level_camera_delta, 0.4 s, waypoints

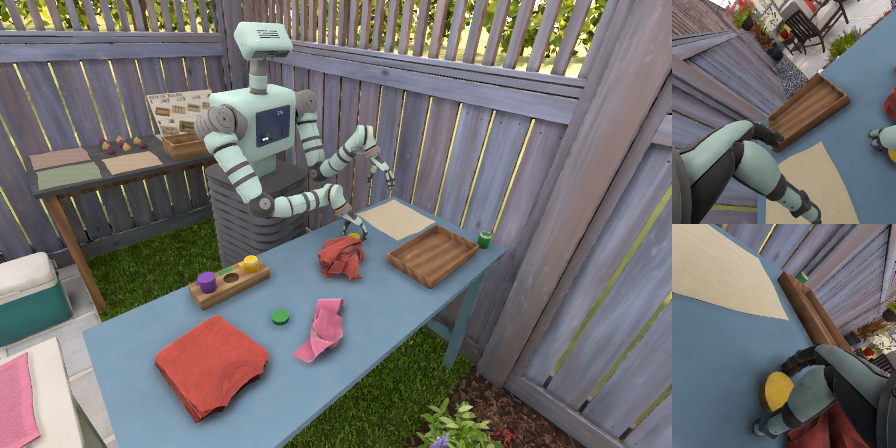R 109 761 1132, 0 100 0, 95 0 -32, 69, tips 13 -1 104, 18 80 105, 3 80 106. L 201 568 1224, 0 100 0, -83 0 55, 81, tips 13 10 103, 18 -89 104, 3 -90 105. Base. Camera 775, 2 53 85, 100 -4 0

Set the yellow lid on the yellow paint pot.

R499501499500500500501t500500500i500500500m500500500 L500500500
